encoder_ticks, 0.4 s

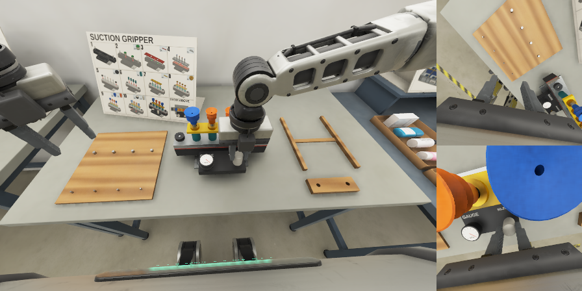R joints 106 29 -109 121 97 -74 89, 337 -72 90, 0 0 -100, 0 -100 0, 25. L joints 122 73 -102 129 109 -99 97, 312 272 204, 0 0 -100, 64 -77 0, 51. Torso joints 383. Base. Head -3 52. Camera 115 -4 421, 61 -3 -79, -5 -100 0
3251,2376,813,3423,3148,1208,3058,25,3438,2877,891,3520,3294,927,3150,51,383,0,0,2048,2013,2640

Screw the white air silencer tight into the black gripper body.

3259,2371,798,3423,3148,1222,3332,17,3438,2877,891,3519,3293,927,3150,51,383,0,0,2048,2014,2640
